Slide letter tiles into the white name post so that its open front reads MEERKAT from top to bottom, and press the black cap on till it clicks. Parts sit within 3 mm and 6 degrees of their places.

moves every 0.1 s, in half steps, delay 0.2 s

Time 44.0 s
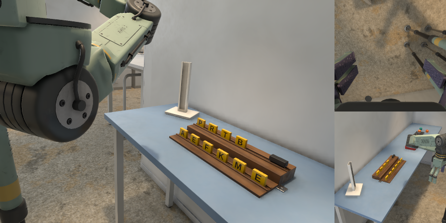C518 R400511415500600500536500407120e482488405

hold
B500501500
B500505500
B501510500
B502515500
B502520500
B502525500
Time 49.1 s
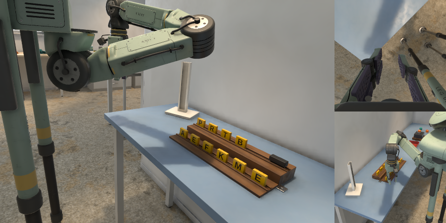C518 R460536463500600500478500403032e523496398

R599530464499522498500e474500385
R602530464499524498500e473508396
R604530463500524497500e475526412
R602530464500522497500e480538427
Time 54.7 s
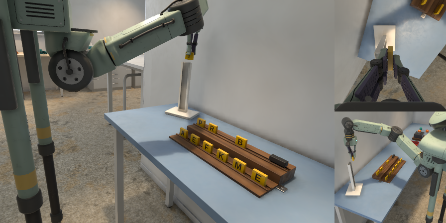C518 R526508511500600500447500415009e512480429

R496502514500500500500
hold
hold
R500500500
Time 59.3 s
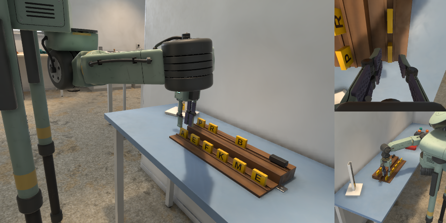C518 R522572441499600500418500443032e511509352

R500528500
R502532499
R502528499500498500472
R500518500
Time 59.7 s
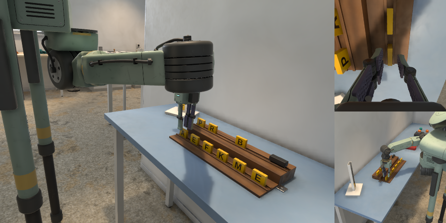C518 R522576441500600499418500443027e512510352

hold
R500502500
hold
hold
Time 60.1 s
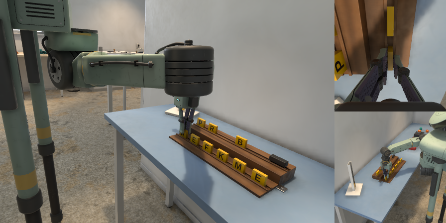C518 R522579441500600499418500442010e512512352

R500498500
R500484500
R500464503
R500438510501498502500
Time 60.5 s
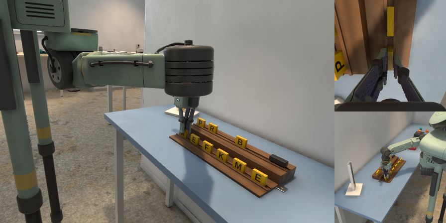C518 R522578441500600499418500442009e512511352

R502418524501494502500
R502414544500490500500
R502416560500486500500
R504418569500484500500
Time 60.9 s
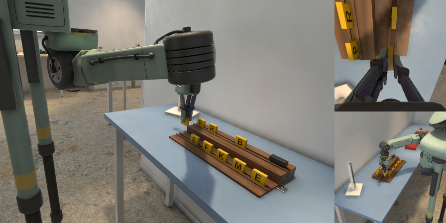C518 R523562446500600500421500439009e513503356

R504420569500484500500
R504418572500484500500
R502420570500484500500
R502420570500484500500
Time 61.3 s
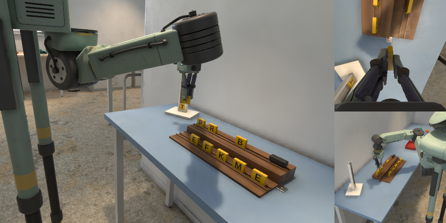C518 R523544461500600500429500430009e518495372

R502418570502484499500
R504420569502484499500
R504420569500484500500
R503424574499486498500
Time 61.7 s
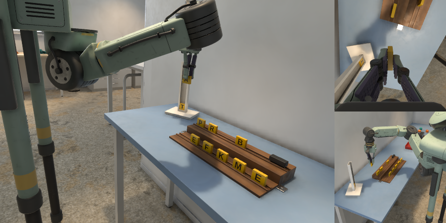C518 R524526476500600500438500422009e519487388

R503432580500486497500
R505446589502488499500
R505460596502492499500
R505480599502494499500
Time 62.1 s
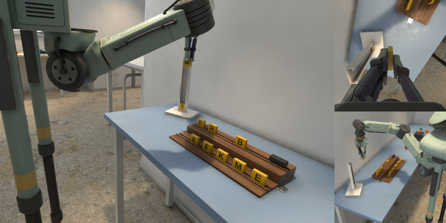C518 R525510496499600500447499415009e517480409

R506492593
R505502570
R503504549
R503506529
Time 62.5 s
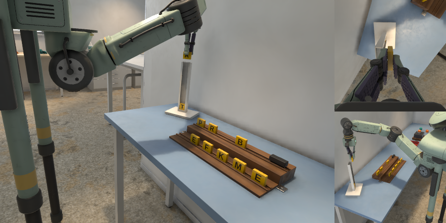C518 R526508513499600500448500414009e512480429

R503504516
hold
R501500502
hold
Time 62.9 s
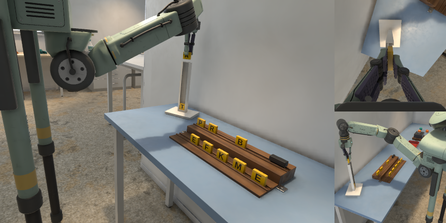C518 R526509516500600500448500414009e510480433

hold
R500510500
R501520502
R503526500
R500526500
R500524500
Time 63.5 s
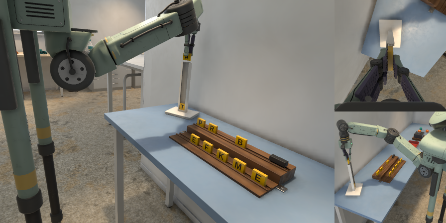C518 R526512517500600500448500414009e512482433

R500522500500500500523
R500514500
hold
hold
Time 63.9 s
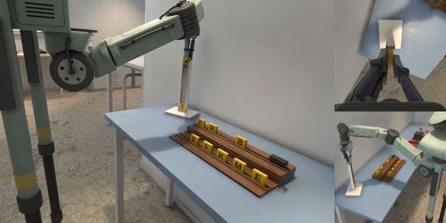C518 R526517517500600500448500414014e513484431

R500500500
hold
hold
hold
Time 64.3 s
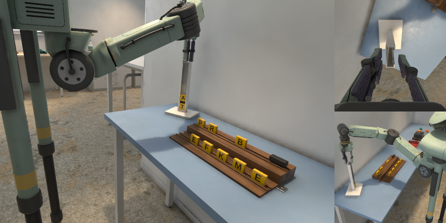C518 R526517517500600500448500414032e513484431

hold
R500484497
R503470487
R509470460
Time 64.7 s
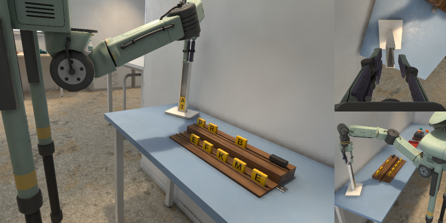C518 R526516516500600500448500414032e513483432

R516486428
R521508408500502500500
R521526401498506501500
R520540404498508501500
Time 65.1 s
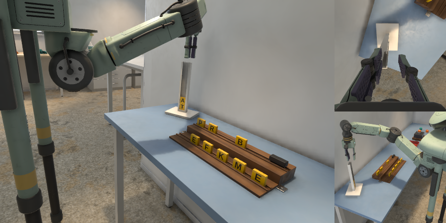C518 R529512506501600501448501415032e516481419

R518548408498510501500
R520554407498510501500
R520554410498510501500
R520554410498512501500
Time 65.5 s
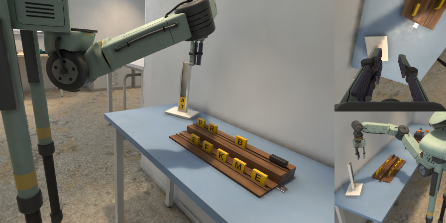C518 R533521485501600500443501418032e520486397

R519552412500512503500
R518552411500510500500
R520554410500510500500
R518554411498510501500
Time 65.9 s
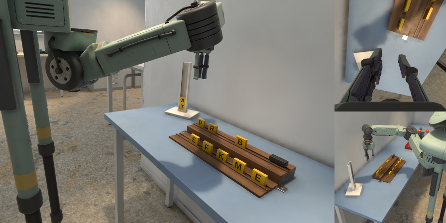C518 R537533466500600500436500423032e519492377

R520554410498512501500
R518554411498512501500
R519554408500510500500
R519552412500510500500
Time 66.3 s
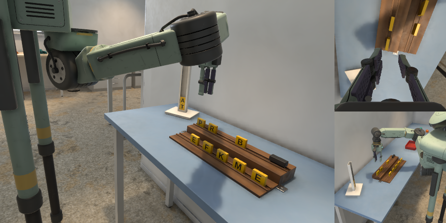C518 R541544446500600500430500429032e514500359

R519552412498510501500
R517552412498510501500
R518554411500512500500
R520554410500512500500
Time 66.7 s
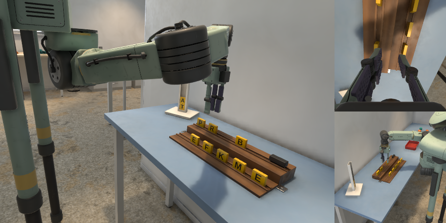C518 R545556427500600500425500434032e506507344

R519552412499510498500
R515544426499508498500
R512536442500506500500
R509522460500504500500
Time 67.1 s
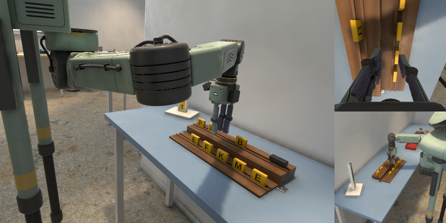C518 R549567409500600500420500440032e496513334

R506514475497504500500
hold
R502502499500500500500
R500500500
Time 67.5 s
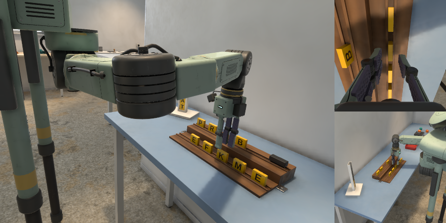C518 R550572401500600500418500443032e493515331

hold
R500502500500500500495
R500512500
R502526499
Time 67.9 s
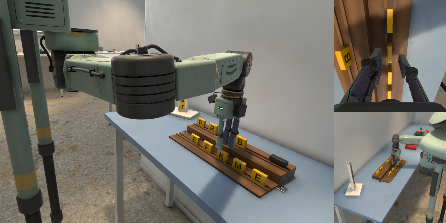C518 R550572401500600500418500443032e493515331

R502532499
R502528499
R500518500500500500469
hold
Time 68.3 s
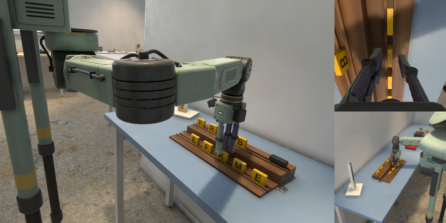C518 R551577400500600500418500443028e493518331

hold
hold
hold
R500498500
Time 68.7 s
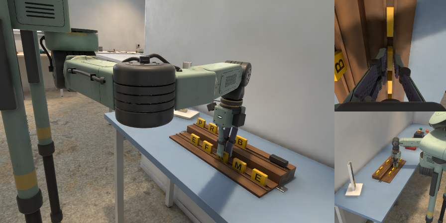C518 R551579400500600500418500443010e493518331

R500484500
R500464503
R497442515500498500500e509478508
R494426533500496500500
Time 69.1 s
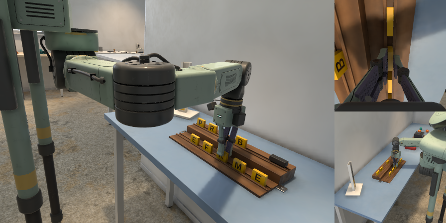C518 R551576401500600500418500443009e493517331

R488428558500492500500
R485436577500490500500
R482442583500490500500
R481440588500488500500
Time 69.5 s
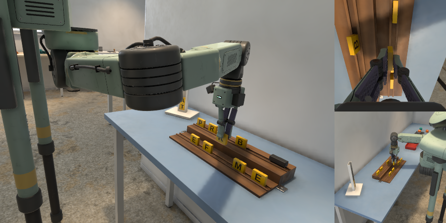C518 R549562410500600500421500439009e499509337

R481442588500488500500
R482444589500490500500
R482444589501490502500
R482442589501488502500
